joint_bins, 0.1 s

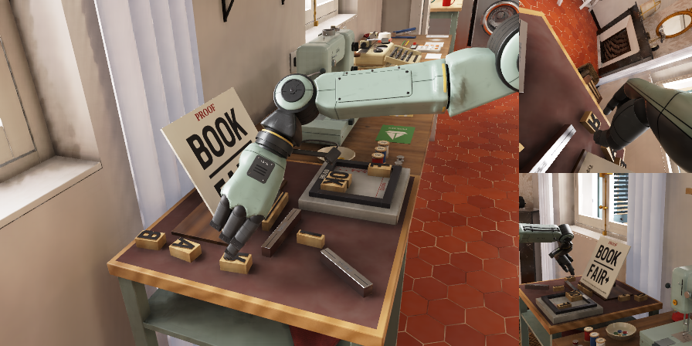R joints 7 36 48 41 -63 -109, 780 37 57, 43 -7 -90, 16 99 0, 24, tips 20 26 149, 20 86 150, 8 52 90, -13 48 80. Torso joints 740. Base. Camera 628 632 484, 16 -88 -44, -99 -14 -6

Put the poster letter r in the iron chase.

128 129 126 128 129 127 51 128 128 128 128 128 128 128 128 128 128 128 128 128 128 128 128
